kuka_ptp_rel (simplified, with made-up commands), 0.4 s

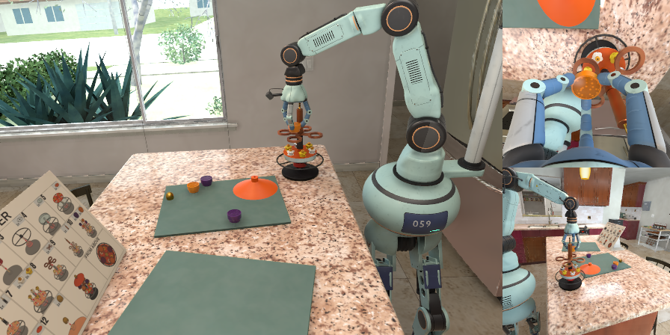R joints 112 14 103 6 65 89, -159 -422 1147, 0 0 -100, -92 38 0, 40, tips 0 -28 146, 24 14 146, -24 14 146. Torso joints 302. Base. Camera 1160 -528 1590, -91 -4 -42, -2 100 -6

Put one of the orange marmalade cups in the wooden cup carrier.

PTP_REL {A1 -0.02, A2 0.21, A3 0.39, A4 0.02, A5 -0.58, A6 -0.05}
GRIP(24.6)
